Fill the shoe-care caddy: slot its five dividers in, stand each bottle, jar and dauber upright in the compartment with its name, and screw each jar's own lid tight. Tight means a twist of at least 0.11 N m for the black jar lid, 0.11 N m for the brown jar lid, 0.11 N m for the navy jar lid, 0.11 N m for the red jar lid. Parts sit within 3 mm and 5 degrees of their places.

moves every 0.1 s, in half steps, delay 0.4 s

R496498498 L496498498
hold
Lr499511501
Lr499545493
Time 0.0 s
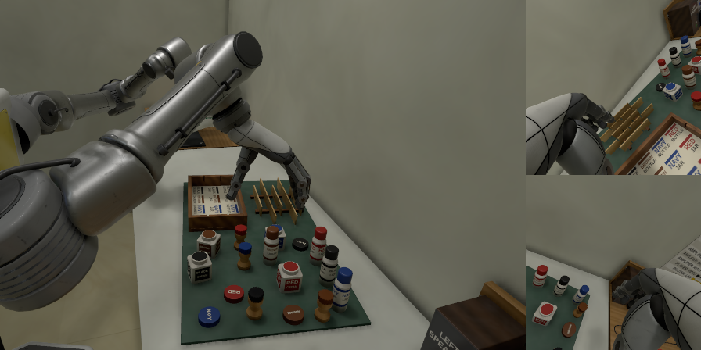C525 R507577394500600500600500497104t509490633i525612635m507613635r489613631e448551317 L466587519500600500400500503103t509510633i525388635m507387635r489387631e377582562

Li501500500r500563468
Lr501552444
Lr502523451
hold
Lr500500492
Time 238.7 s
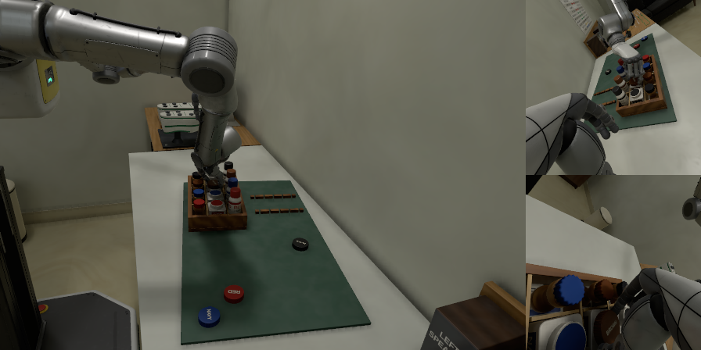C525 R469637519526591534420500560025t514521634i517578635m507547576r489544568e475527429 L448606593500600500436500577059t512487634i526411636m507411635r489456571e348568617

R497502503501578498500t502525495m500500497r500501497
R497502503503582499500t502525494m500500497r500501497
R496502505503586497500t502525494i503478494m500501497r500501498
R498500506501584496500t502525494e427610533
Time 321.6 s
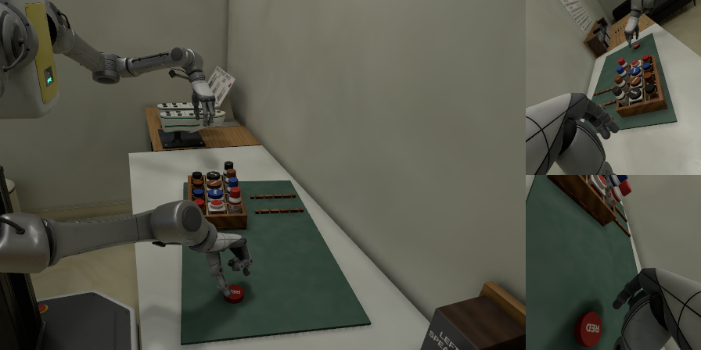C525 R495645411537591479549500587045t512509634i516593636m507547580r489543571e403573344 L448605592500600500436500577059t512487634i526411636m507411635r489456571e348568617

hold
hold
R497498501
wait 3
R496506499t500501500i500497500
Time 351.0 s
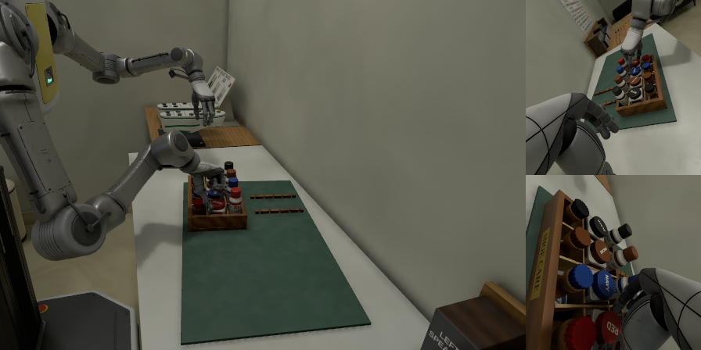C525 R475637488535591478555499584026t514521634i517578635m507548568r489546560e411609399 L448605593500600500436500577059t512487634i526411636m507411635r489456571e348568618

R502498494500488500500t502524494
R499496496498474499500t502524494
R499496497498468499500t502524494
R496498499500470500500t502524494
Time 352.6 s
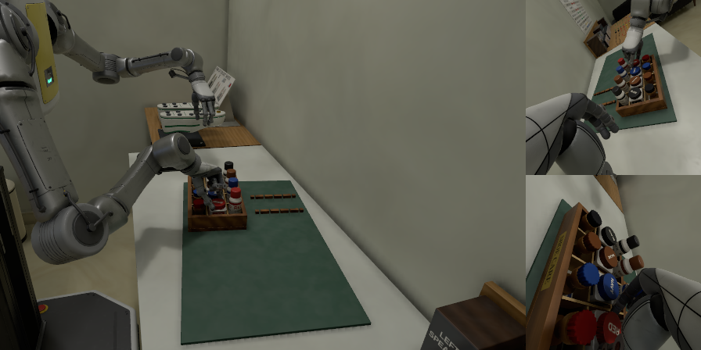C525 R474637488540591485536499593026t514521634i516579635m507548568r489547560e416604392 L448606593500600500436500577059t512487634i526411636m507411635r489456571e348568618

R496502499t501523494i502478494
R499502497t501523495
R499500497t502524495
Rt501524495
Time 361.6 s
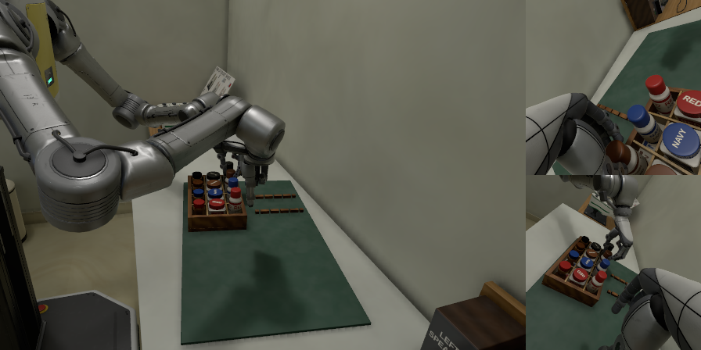C525 R500606447500600501501499600031t513518634i516583635m507547580r489543571e441559360 L484628522497600500406497534024t515473634i526432636m507432635r489454560e386596571

Lt500497500i500502500m500501500
L497500501t500501500i501500500m501499500
Li500499500
Lm500499500
Lt500501500i500499500m500498500
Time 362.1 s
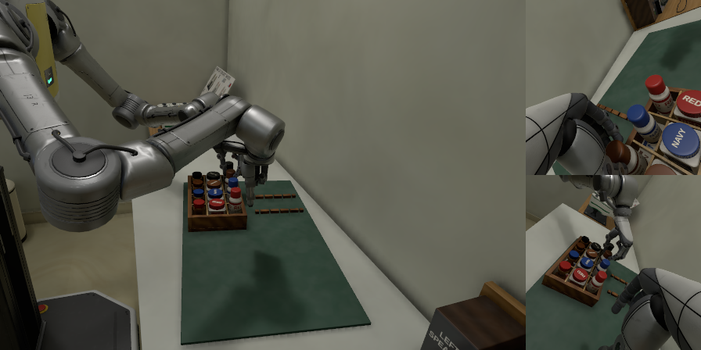C525 R500606447500600501501499600031t513518634i516583635m507547580r489543571e441559360 L484628522497600500406497534024t515473634i526432635m507432635r489453560e386596571

Lt500503500i500497500m500496500
L497496501t499506500i500491500m500492500r500502503
L497492501t499507500i499489500m500490500r500501505
L497476501t499503500r500501506
L495458507r500501506
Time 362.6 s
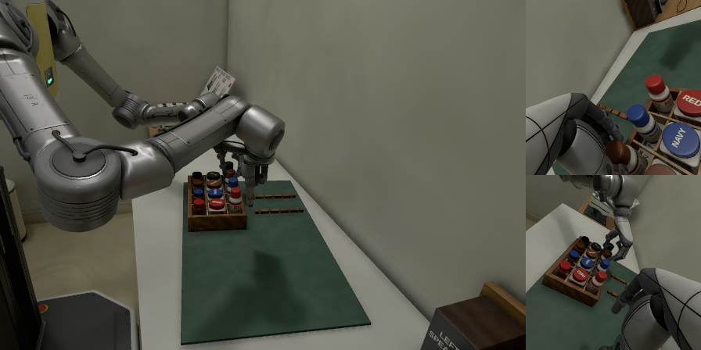C525 R500606447500600501501499600031t513518634i516583635m507547580r489543571e441559360 L484628522497600500406497534028t514475634i526431636m507430635r489453560e386596571

L486442527500504500500t500498500r500501505
L473438552500508500500r500502504
L460448577498512499500
L451462591498516499500
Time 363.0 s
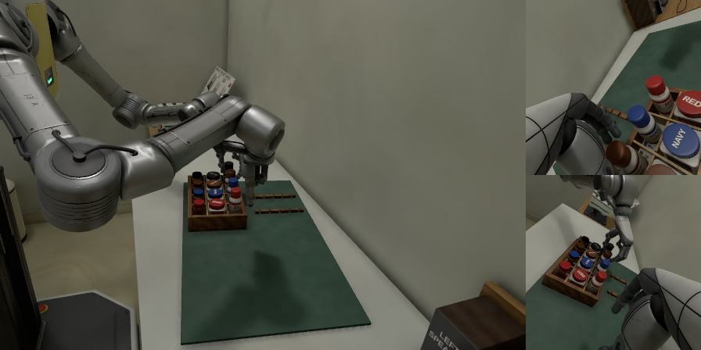C525 R500606447500600501501499600031t513518634i516583635m507547580r489543571e441559360 L484626522497600500406497534044t513481634i526420636m507420635r489454565e386596571

L448474598500520500500
L448482598500524500500
L447486600500528500500
L447486600498530499500
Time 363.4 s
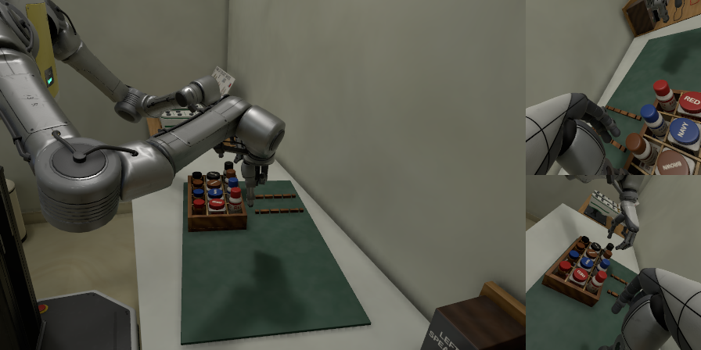C525 R500606447500600501501499600031t513518634i516583635m507547580r489543571e441559360 L479615531497600500408498538044t514479634i525419636m507419635r489457571e384592581

L447486600498530499500e445456565
L447484602498530499500e447454560
L447486602500528500500e449452554
L447486600500524500500e452452546
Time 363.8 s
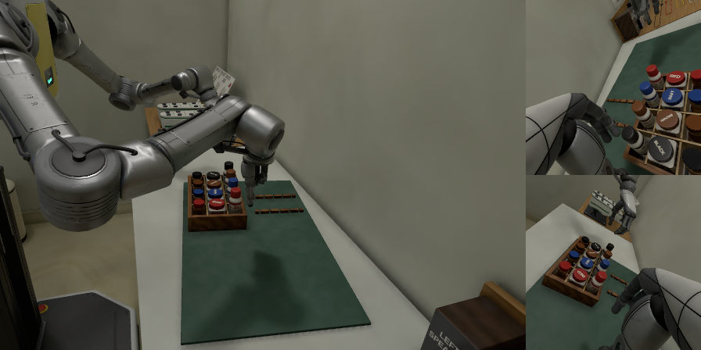C525 R500606447500600501501499600031t513518634i516583635m507547580r489543571e441559360 L469611551499600501415498553044t514479634i525419636m507419635r489457571e372586597

L451486597499518502500e454458539
L453488589497514501500
L462490569
L474492548500506500500
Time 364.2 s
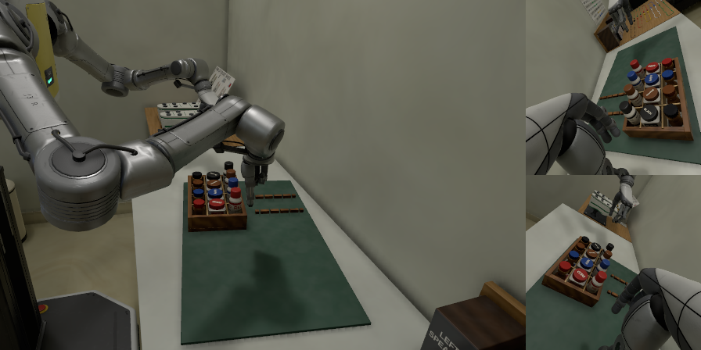C525 R500606447500600501501499600031t513518634i516583635m507547580r489543571e441559360 L459608571500600501428500569044t514479634i525419636m507419635r489457571e359576610

L487494523
L495498509
hold
hold
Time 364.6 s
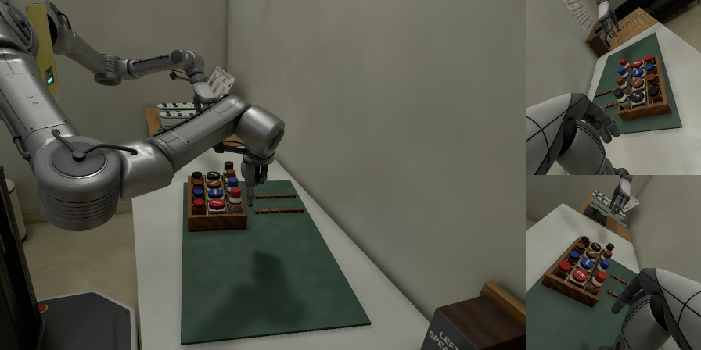C525 R500606447500600500501500600031t513518634i516583635m507547580r489543571e441559360 L449606590500600500436501576044t514479634i525419636m507419635r489457571e349568617

hold
hold
L497498497
hold
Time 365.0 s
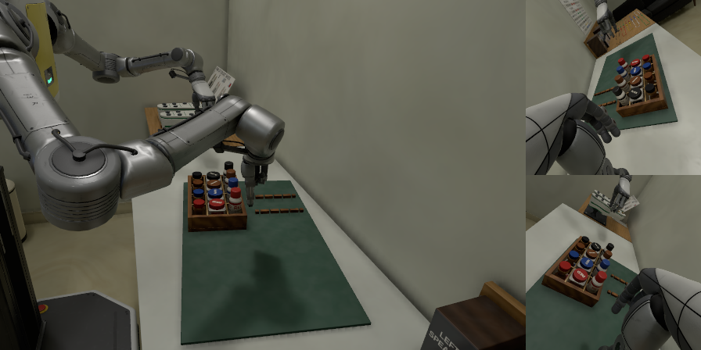C525 R500606447500600500501500600031t513518634i516583635m507547580r489543571e441559360 L448606592500600500437500577044t514479634i525419636m507419635r489457571e348568618

hold
hold
hold
hold
hold
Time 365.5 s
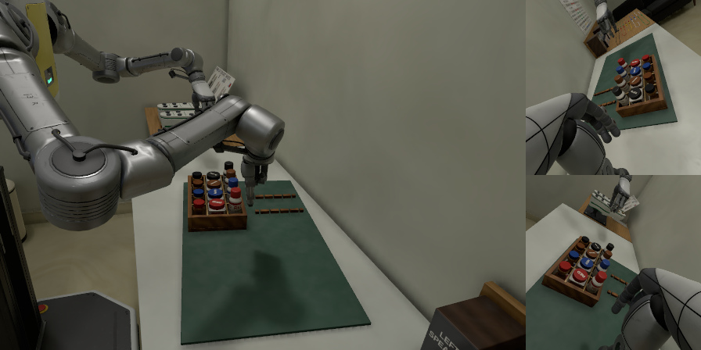C525 R500606447500600500501500600031t513518634i516583635m507547580r489543571e441559360 L448606592500600500437500577044t514479634i525419636m507419635r489457571e348568618

hold
hold
hold
hold
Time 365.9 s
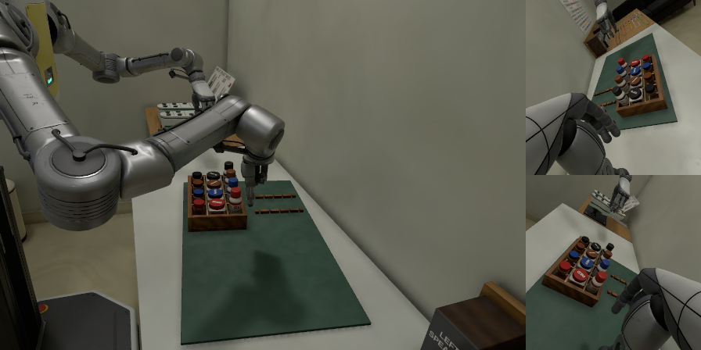C525 R500606447500600500501500600031t513518634i516583635m507547580r489543571e441559360 L448606592500600500437500577044t514479634i525419636m507419635r489457571e348568618

hold
hold
hold
hold
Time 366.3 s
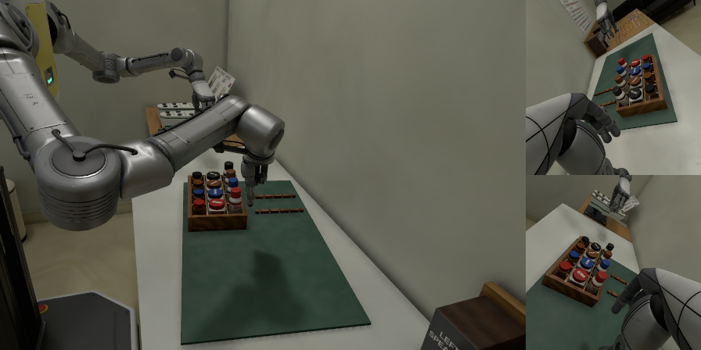C525 R500606447500600500501500600031t513518634i516583635m507547580r489543571e441559360 L448606592500600500437500577044t514479634i525419636m507419635r489457571e348568618

done
